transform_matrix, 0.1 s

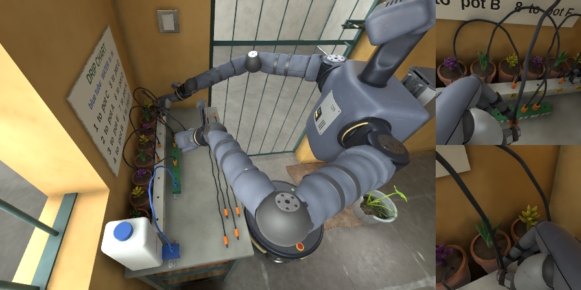R 804 -134 92, 26 58 -77, 91 -41 0, 0, tips 15 36 124, 16 56 126, 6 44 74, -10 40 66, -21 39 60. L 607 64 184, 10 -71 -70, -92 -34 20, 2, tips 15 -35 124, 16 -58 126, 7 -45 62, -10 -43 56, -22 -42 51. Base. Camera 445 585 751, 5 -66 -75, -99 -14 6
right matrix: 0.319 0.911 0.262 0.804 0.702 -0.413 0.580 -0.134 0.637 -0.002 -0.771 0.092; gripper: 0.000; thumb: 0.015 0.036 0.124; index: 0.016 0.056 0.126; middle: 0.006 0.044 0.074; ring: -0.010 0.040 0.066; little: -0.021 0.039 0.060
left matrix: 0.380 -0.919 0.104 0.607 -0.622 -0.337 -0.707 0.064 0.684 0.204 -0.700 0.184; gripper: 0.002; thumb: 0.015 -0.035 0.124; index: 0.016 -0.058 0.126; middle: 0.007 -0.045 0.062; ring: -0.010 -0.043 0.056; little: -0.022 -0.042 0.051
base: 0.000 0.000 0.000

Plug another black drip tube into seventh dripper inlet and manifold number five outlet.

right matrix: 0.319 0.911 0.262 0.805 0.702 -0.413 0.581 -0.133 0.637 -0.002 -0.771 0.091; thumb: 0.016 0.043 0.123; index: 0.017 0.050 0.123; middle: 0.006 0.044 0.075
left matrix: 0.380 -0.919 0.104 0.607 -0.622 -0.337 -0.707 0.064 0.685 0.204 -0.700 0.184; gripper: 0.000; thumb: 0.017 -0.050 0.119; index: 0.018 -0.042 0.120; little: -0.021 -0.041 0.051
